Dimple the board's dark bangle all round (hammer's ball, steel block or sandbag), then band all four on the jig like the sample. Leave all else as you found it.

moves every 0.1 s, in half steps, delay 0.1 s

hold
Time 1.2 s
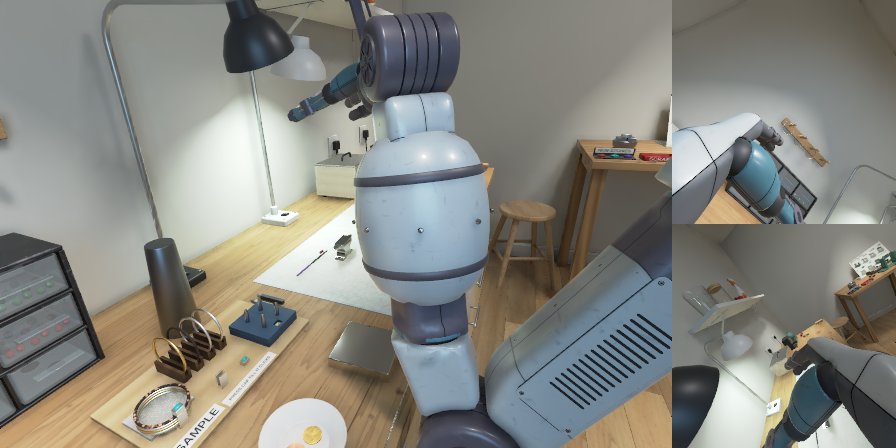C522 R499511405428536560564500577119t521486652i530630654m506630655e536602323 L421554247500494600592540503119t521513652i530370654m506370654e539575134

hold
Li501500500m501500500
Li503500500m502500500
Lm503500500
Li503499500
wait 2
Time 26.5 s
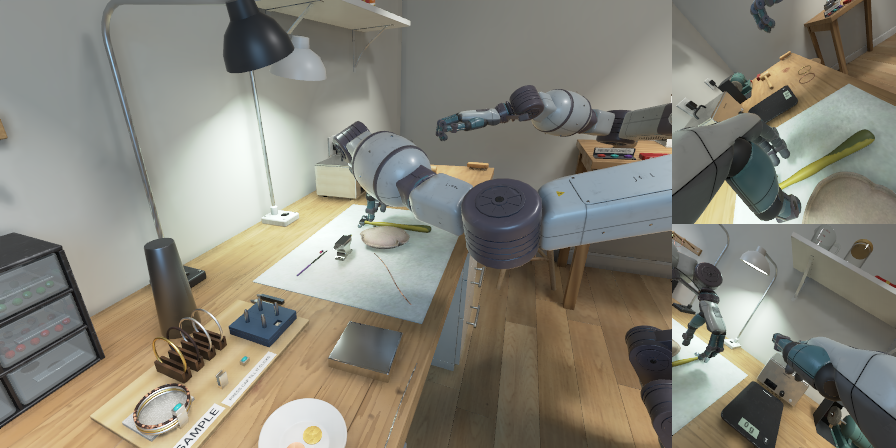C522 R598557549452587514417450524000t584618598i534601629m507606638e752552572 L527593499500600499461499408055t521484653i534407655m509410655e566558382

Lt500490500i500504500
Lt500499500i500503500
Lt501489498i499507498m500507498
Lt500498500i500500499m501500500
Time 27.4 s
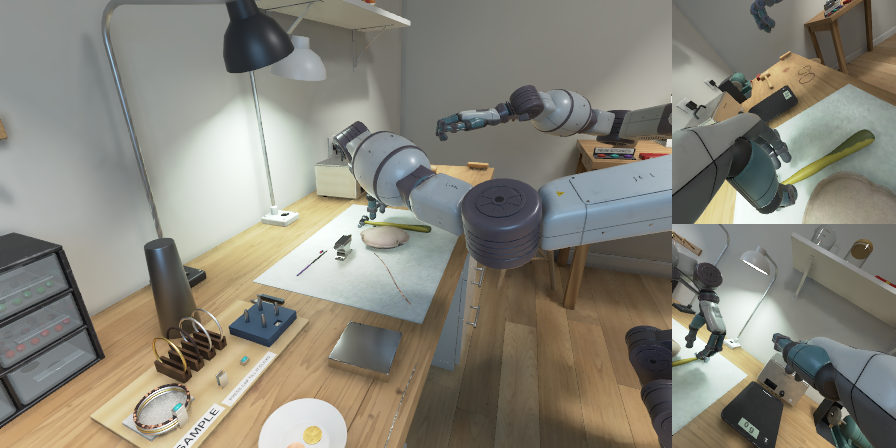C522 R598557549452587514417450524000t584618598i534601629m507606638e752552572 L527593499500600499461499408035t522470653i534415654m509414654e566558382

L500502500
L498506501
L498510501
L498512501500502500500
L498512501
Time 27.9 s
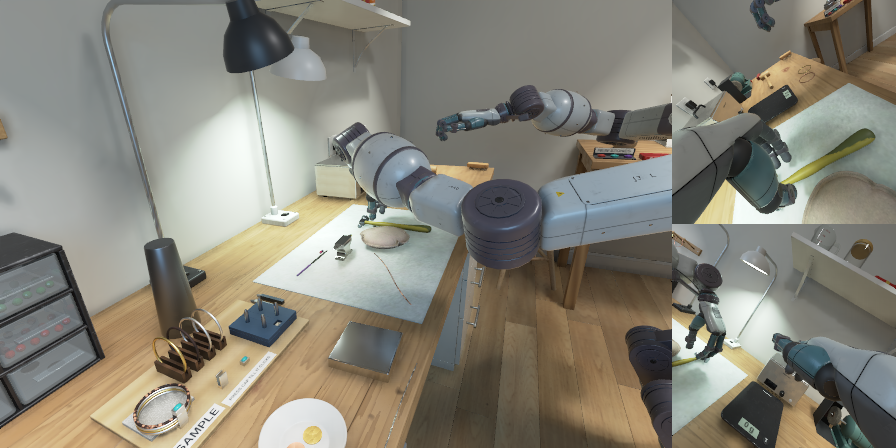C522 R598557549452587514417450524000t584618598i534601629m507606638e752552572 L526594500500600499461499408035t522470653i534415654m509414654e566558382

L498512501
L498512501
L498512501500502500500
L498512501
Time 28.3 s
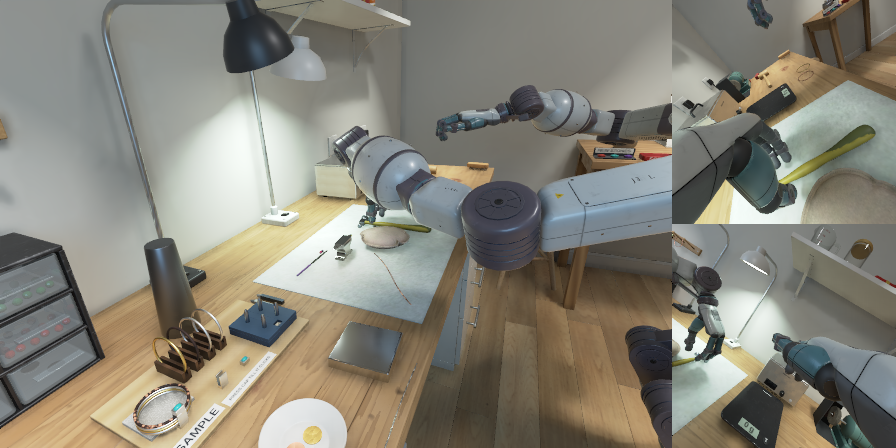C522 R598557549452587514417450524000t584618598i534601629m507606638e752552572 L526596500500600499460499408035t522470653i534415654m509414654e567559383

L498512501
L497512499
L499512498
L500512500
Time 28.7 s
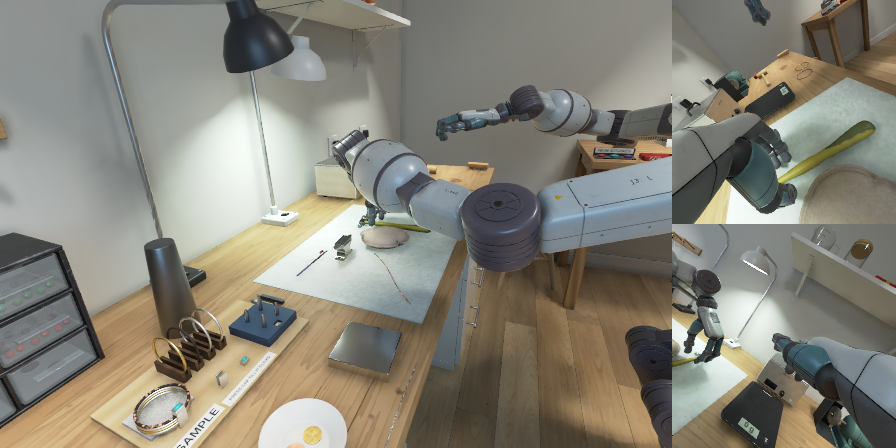C522 R598557549452587514417450524000t584618598i534601629m507606638e752552572 L526599500500600499459499409035t522470653i534415654m509414654e567560384

L500512500
L500510500
L500510500e499498498
L500510500
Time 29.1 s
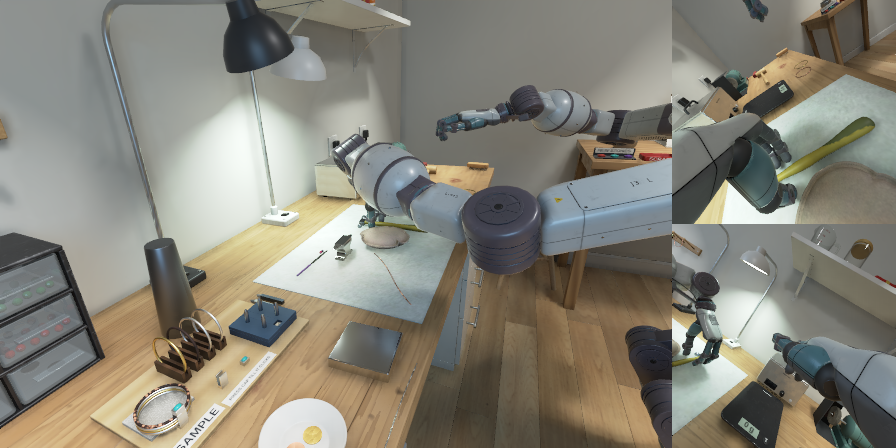C522 R598557549452587514417450524000t584618598i534601629m507606638e752552572 L526601500500600499459499409035t522470653i534415654m509414654e567561384

L500510500
L500510500
L500500500
hold
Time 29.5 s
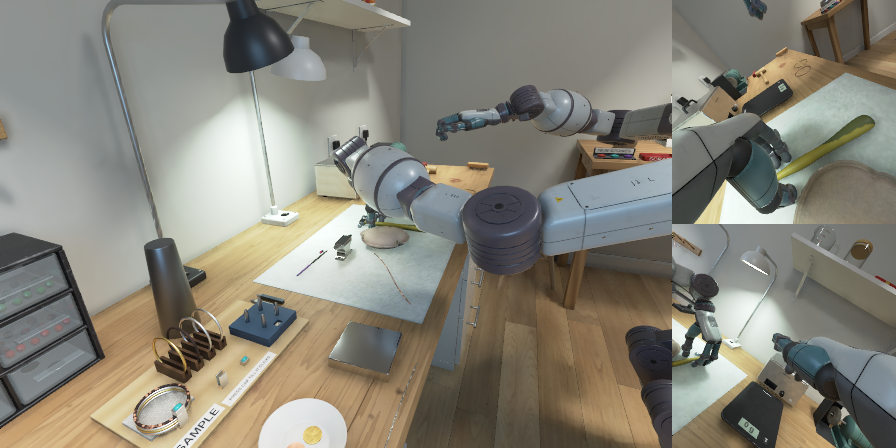C522 R598557549452586514417450524000t584618598i534601629m507606638e752552572 L526602500500600500459500409035t522470653i534415654m509414654e567561383

Li499499500
hold
hold
hold
Lt500498500i501501500m500502500
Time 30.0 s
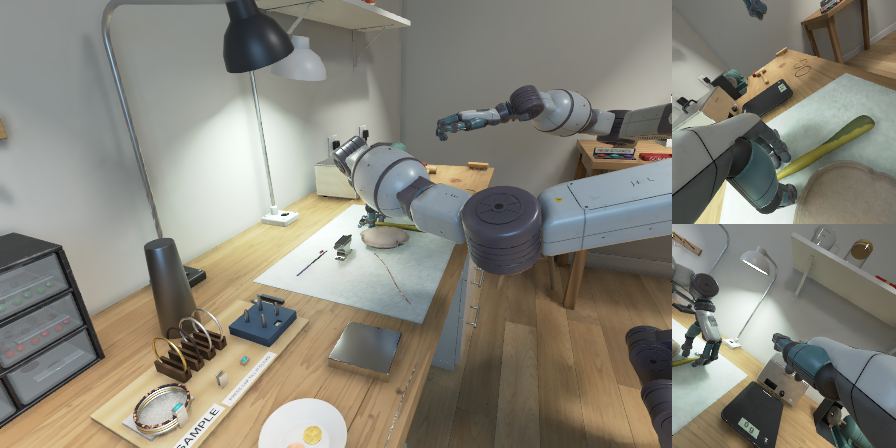C522 R598557549452587514417450524000t584618598i534601629m507606638e752552572 L526602500500600500459499409035t522470653i533414654m509414654e567561383

L497502499t500495500i501504500m500505500
hold
Lt500496500i500504500m500505500
L500504500t500496500i500504500m500505500
Lt500495500i500504500m500505500
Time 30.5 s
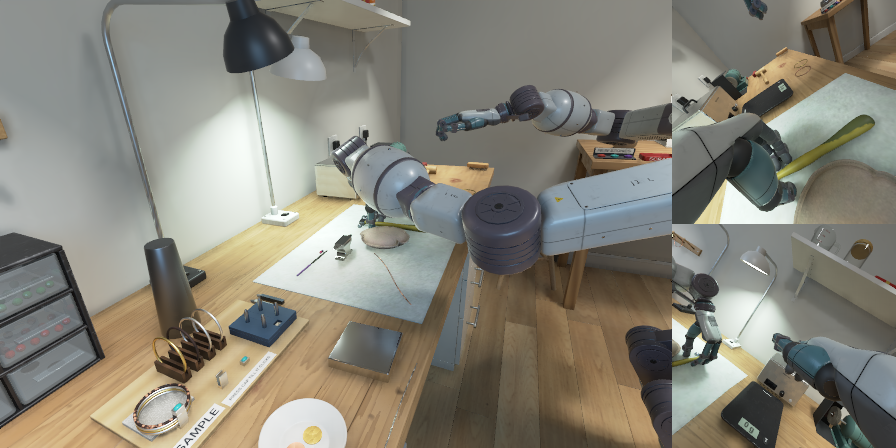C522 R598557549452587514417450524000t584618598i534601629m507606638e752552572 L526602500500600500459499409028t522467653i534418654m509419654e567561383

Li500504500m500505500
Lt500494500i500504500m500505500
Lt500493499i500505500m500505500
Lt500492499i500505500m500506500
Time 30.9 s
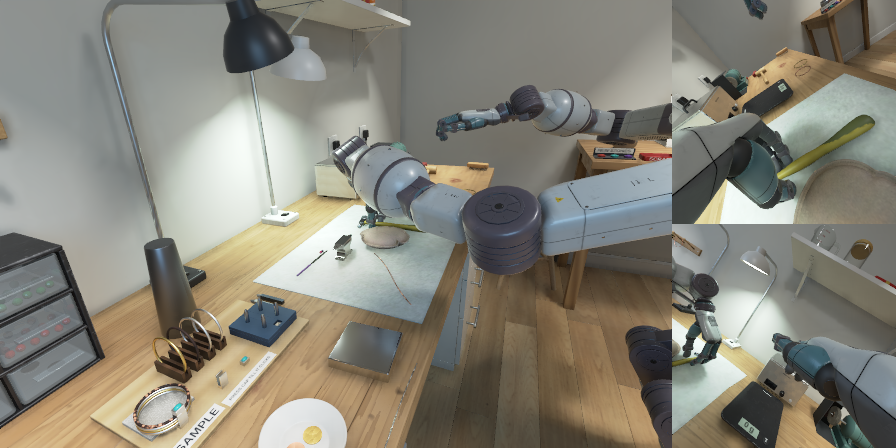C522 R598557549452586514417450524000t584618598i534601629m507606638e752552572 L526602500500600500459499409022t522465654i534422654m509424655e567561383

L501502502t500498499i500505500m500506500
Li500505500m500506499
L501504502i499505500m500501499
Lt500489498i499503499m500504498
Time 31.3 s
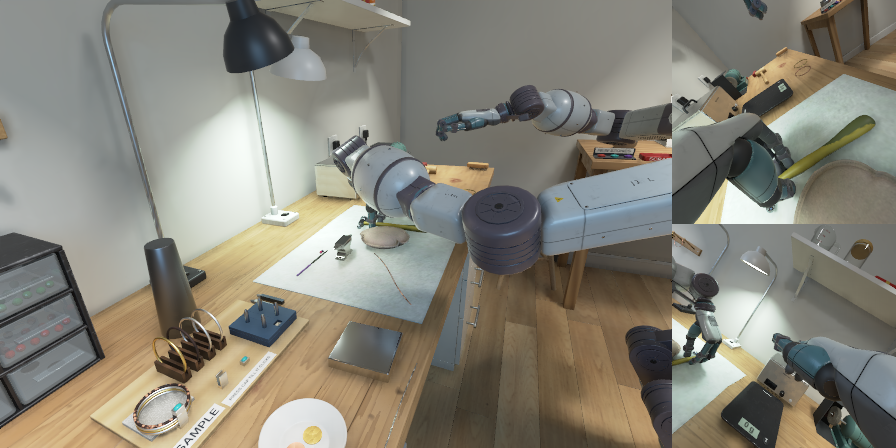C522 R598557549452587514417450524000t584618598i534601629m507606638e752552572 L526602500500600499459499409014t522463654i534427655m509430655e567561383

Lt502477494i498507497m499508496
Lt503468489i498512495m499513494
Lt503468488i498513494m499514493
Li498513495
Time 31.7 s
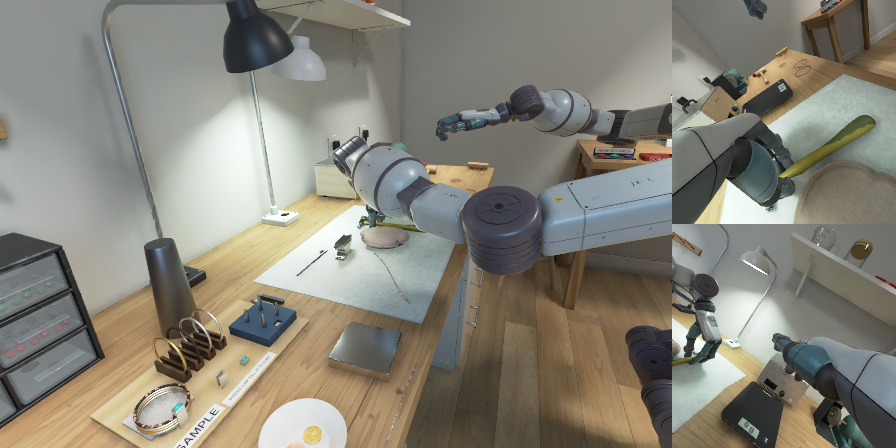C522 R598557549452587514417450524000t584618598i534601629m507606638e752552572 L526602500500600500459499409010t521461654i533429654m509432654e567561383

hold
hold
L500496500t503470489i497513495
L500486500
L500468500
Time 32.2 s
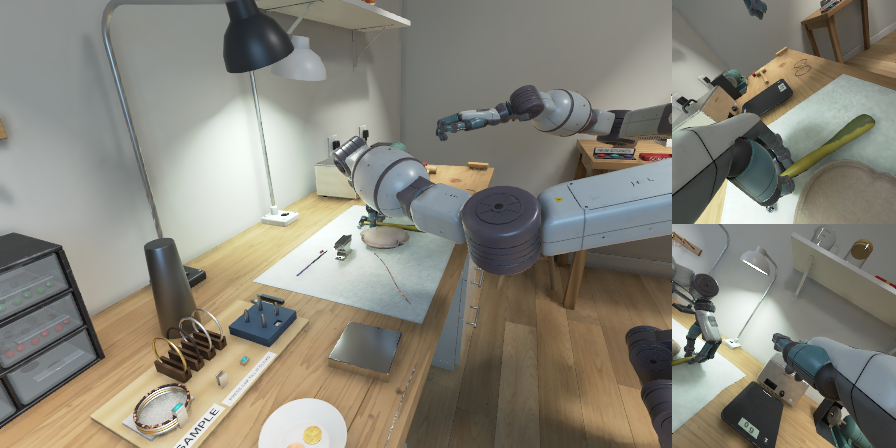C522 R598557549452587514417450524000t584618598i534601629m507606638e752552572 L526602500499600499459499409008t522459653i534430654m510432654e567561383

L500448500
L502432499
L503428498503496501500
L506438491511488503500
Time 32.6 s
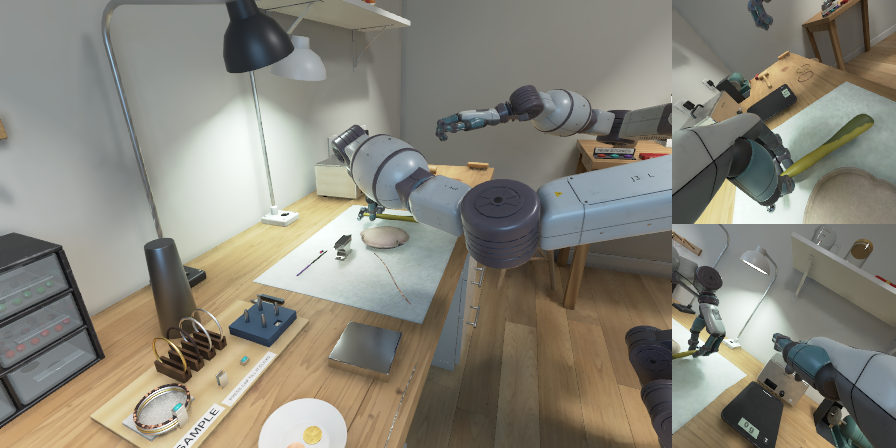C522 R598557549452587514417450524000t584618598i534601629m507606638e752552572 L526593500499600500459499409008t522459653i533429654m510432654e566558384

L511450484519478507500e493510422
L517468478524474508500e498526402
L519476478527472509500
L519486478527472509500
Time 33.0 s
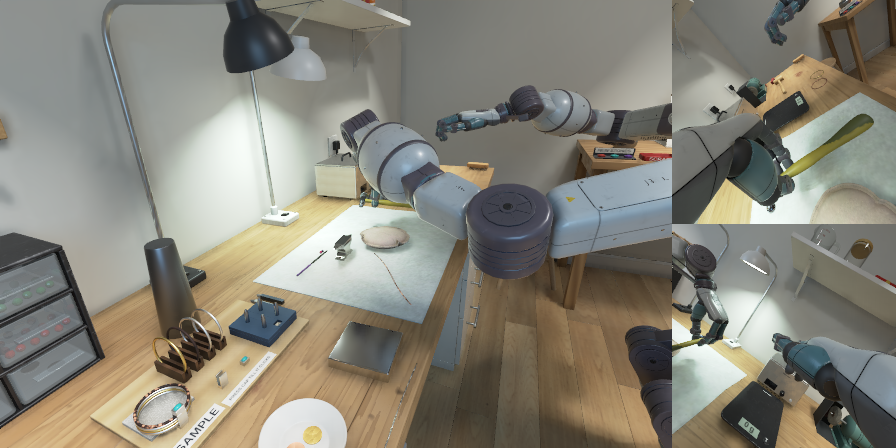C522 R598558549452587514417450524000t584618598i534601629m507606638e752552572 L527583498494599510471508405007t522459653i533429654m510432654e565558371

L519486481527472509500
L518486479527472509500
L519486478527474509500
L519484478527474509500
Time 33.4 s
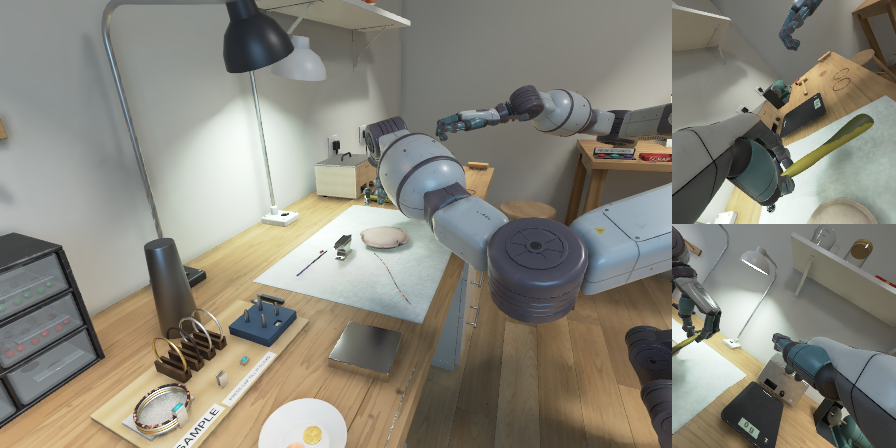C522 R598557549452586514417450524000t584618598i534601629m507606638e752552572 L531580494485595526489524404007t522459653i533429654m510432654e567566354

L519484481527472509500
L520486483527472509500
R497500499499500498500 L520488483525472510500
R485496488494502494500 L522488482525472510500
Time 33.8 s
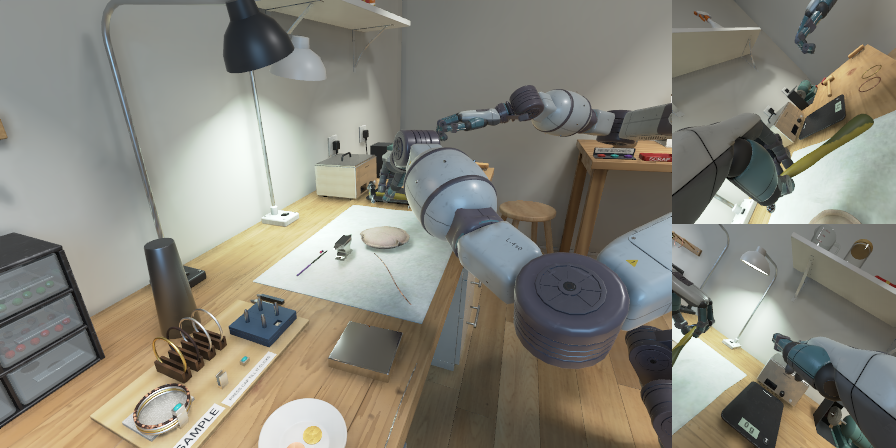C522 R598557549452586514417450524000t584618598i534601629m507606638e752552572 L534576491472588539505541409008t522459653i533429654m510432654e572573341

R471492476487504487500 L520486483525472510500
R454488460482504478500 L520488483525472510500
R444484452476504473500 L518488484526472512500
R439482448475506471500 L519490486528472511500
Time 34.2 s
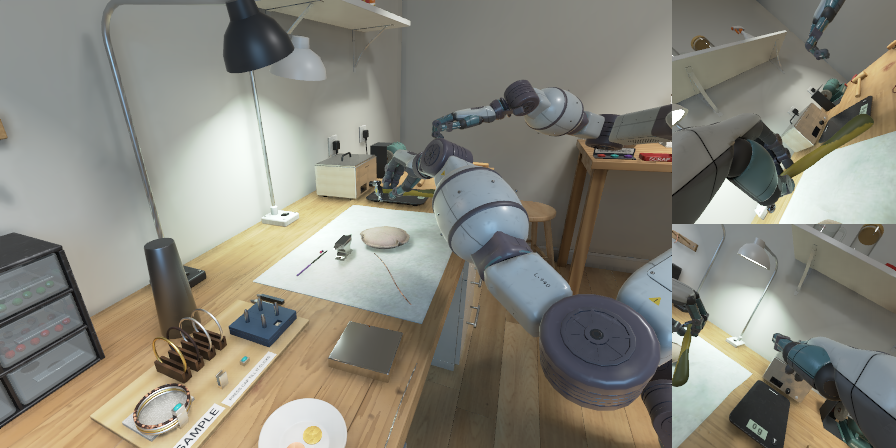C522 R593556544459591507414459529000t584618598i534601629m507606638e740557573 L538573488458578546519557420007t522459653i533429654m510432654e579586336

R439482448475506471500e353504488 L518488484525472510500
R439482448475506471500e360490484 L521488484525472510500
R439482448475506471500 L519486486526470512500
R439484448475506471500 L519490486525470510500
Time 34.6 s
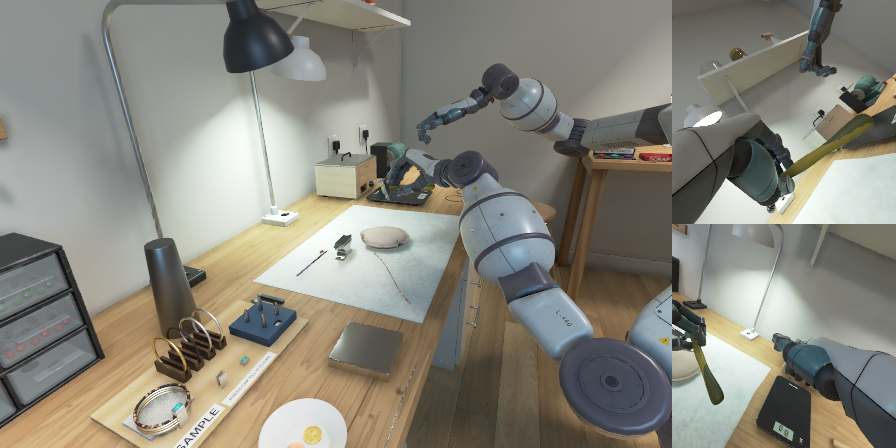C522 R582553533478597491409483537000t584618598i534601629m507606638e711559571 L541569485445566551528572437007t522459653i533429654m510432654e592604339

R439484448475506471500 L519488486525470510500e589592555
R439484448475506471500 L520488487525470510500
R443488446476506473500 L519490488525470510500
R450504444481504477500 L519490488525470510500
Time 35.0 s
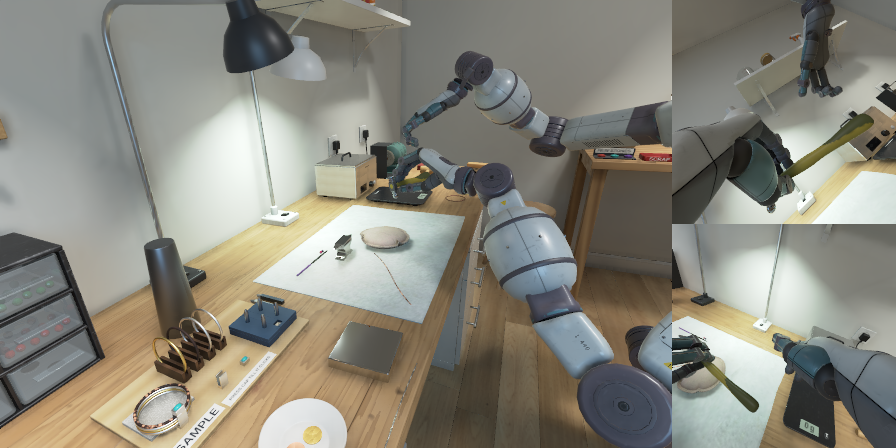C522 R570550522498597474410509542000t584618598i534601629m507606638e686555565 L544566481431553549534584457007t522459653i533430654m510432653e609623349

R459522443485504484500 L519490488524472511500
R473536446492502491500 L516492492520476509500e584548563
R486540455e484518486 L512494497514482508500e554526541
R492542458e495518492 L506496498508488505500e526512522
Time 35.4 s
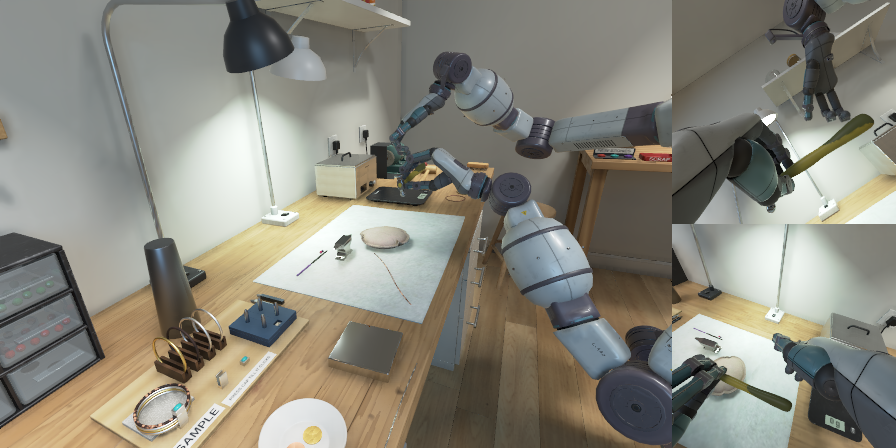C522 R562553510510592463413526542000t584618598i534601629m507606638e672556558 L547563478419540543534591478007t522459653i533430654m510432653e629636363

R494540461
R496528474
R497510492
hold
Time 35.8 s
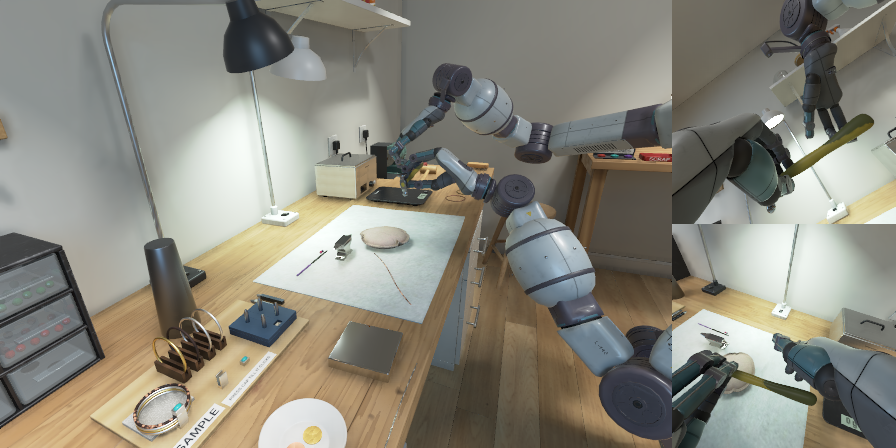C522 R561560503510592463413526542000t584618598i534601629m507606638e670559556 L548562477416537540533593483007t522459653i533430654m510432653e632637365

hold
hold
R505524492501498497500
R509550485503496493500
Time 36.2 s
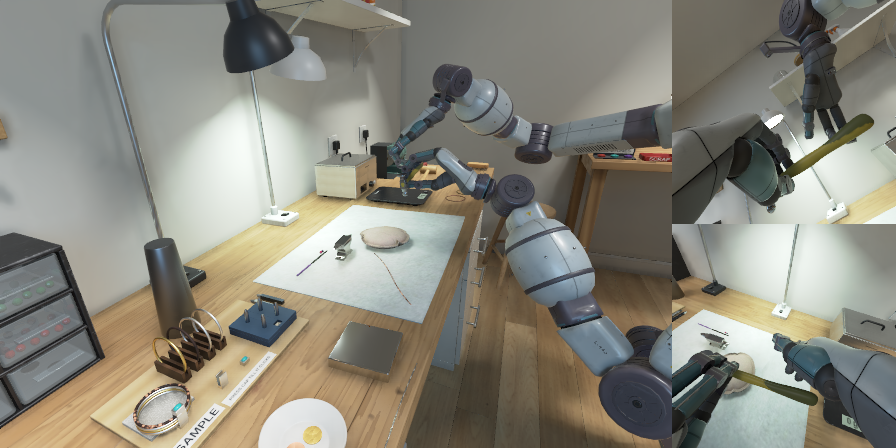C522 R561560503510593463413526542000t584618598i534601629m507606638e671559556 L548563478416537540533593483007t522459653i533430654m510432653e632637365

R514572477504494491500
R514572477504494491500
R512560481
R508542486
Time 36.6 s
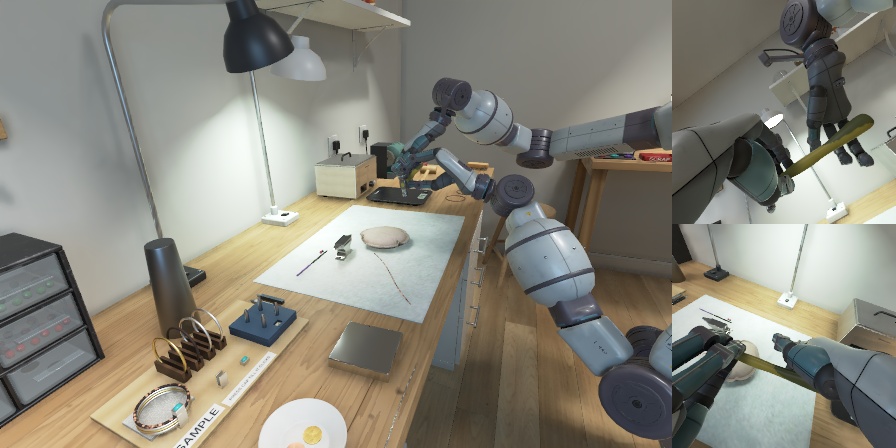C522 R563571500515593465413529540000t584618598i534601629m507606638e672565555 L548563478416538540533593483007t522459653i533430654m510432653e632637365

R505522492
hold
Rt499500501
hold
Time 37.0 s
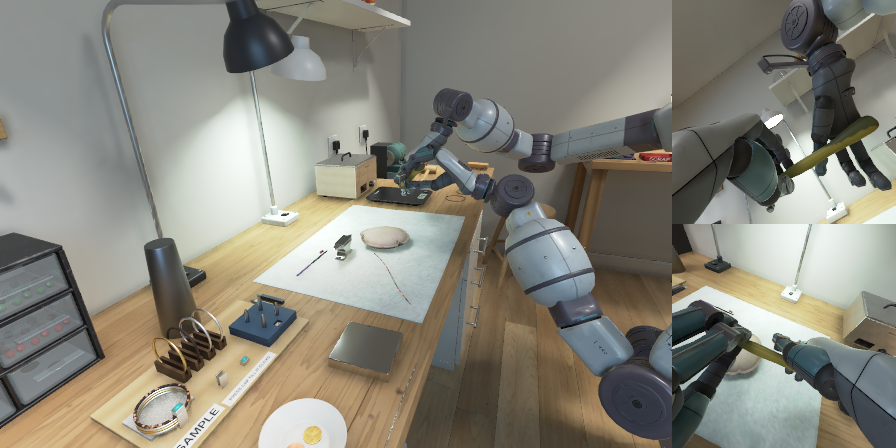C522 R565578498516593466413530539000t583618598i534601629m507606638e673568555 L548563478416538540533593483007t521459653i533431654m510432653e632637365

hold
Ri499488495m500487494
Ri499484492m500482491
Ri499484491m500483490
Ri499486490m500485489
Ri500488489m500487488
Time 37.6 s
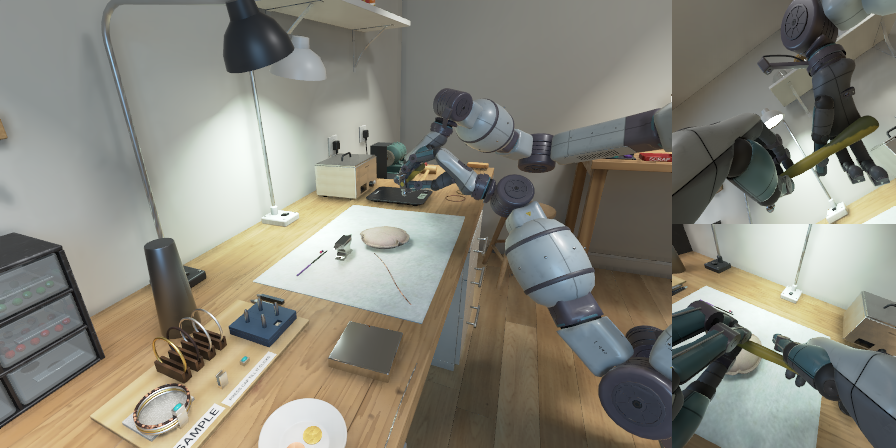C522 R564578498516593466413530539000t583618599i533586622m507589629e673568555 L548563478416537540533593483007t521459653i533431654m510432653e632637365

Ri500490488m500488487
Ri500492488m501490487
Ri500493488m501492486
Ri500492487m500491486
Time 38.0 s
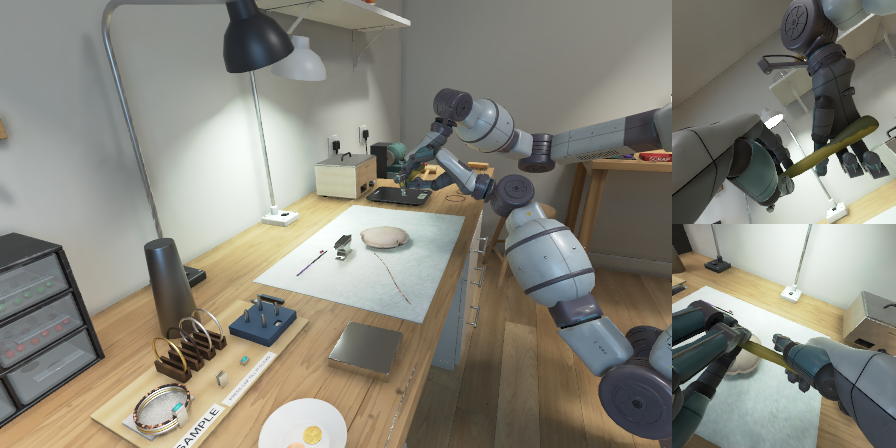C522 R564578498516593466413530539000t583618599i532572607m507574613e673568555 L548563478416537540533593483007t521459653i533431654m510432653e632637365

Ri500492487m500491485 Lt504469488i498512496
Ri500501501m500492485
Ri500500499m500499499
Ri500500499m500500499
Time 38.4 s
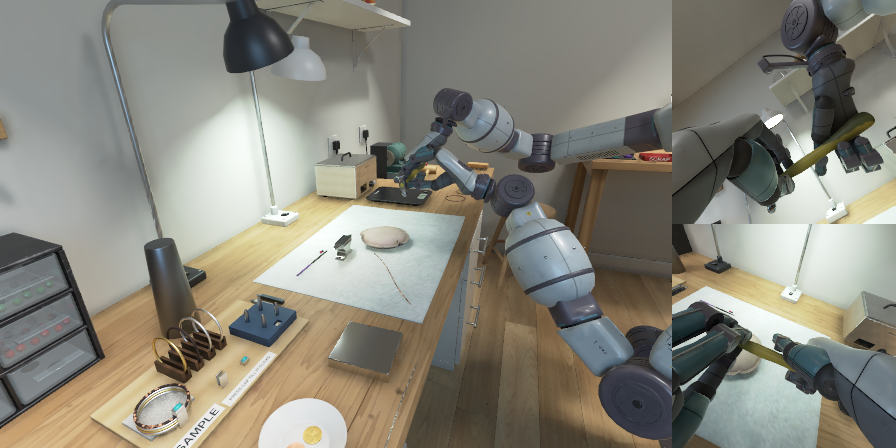C522 R564578498516593466413530539000t583618598i532564595m507564597e673568555 L548563478416538540533593483008t522459653i533430654m510432653e632637365

Ri500499498m500500499
Ri500499497m500500497
Ri500499496m500500496
Rm500500497
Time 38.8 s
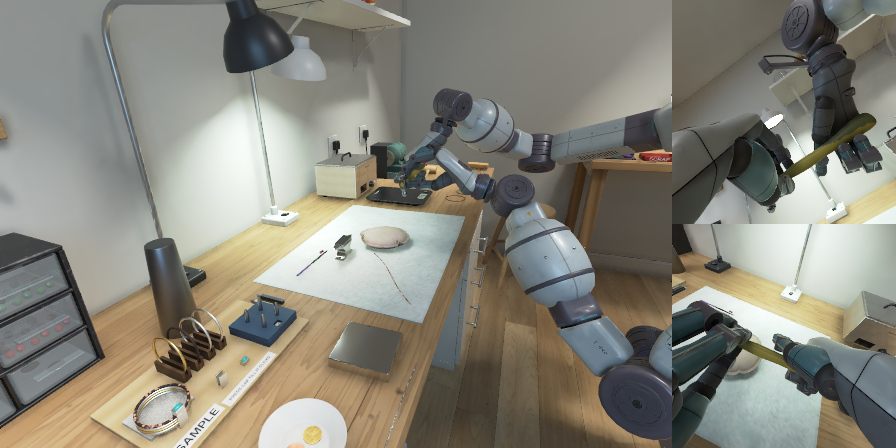C522 R564578498516592466413530539000t583618598i532565597m507563593e673568555 L548563478416538540533593483007t522459653i534430654m510432653e632637365

Ri500498496m500499495
Ri500499496m500500496
Ri500499496m500500496
Ri500499496m500500496
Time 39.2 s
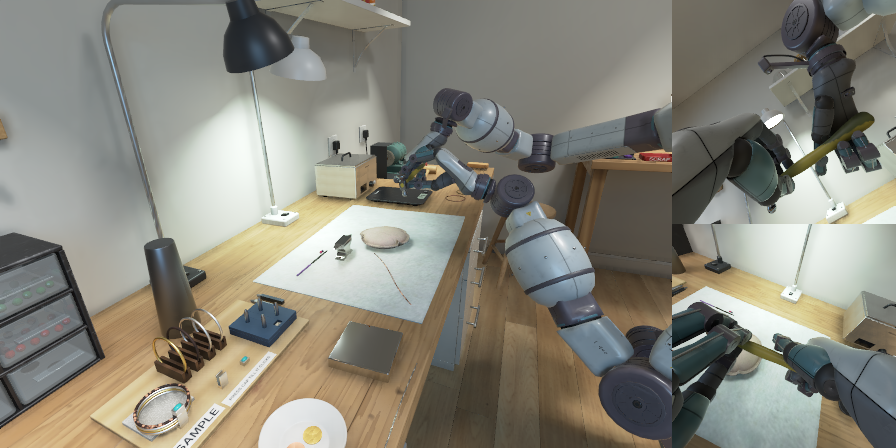C522 R564578498516592465413530539000t583618598i532564594m507562589e673568555 L548563478417538540534593483007t522459653i534430654m510433653e632637365

Ri500499496m500500496
Ri500499496m500500496
Ri500499496m500500496
Ri500499496m500500495
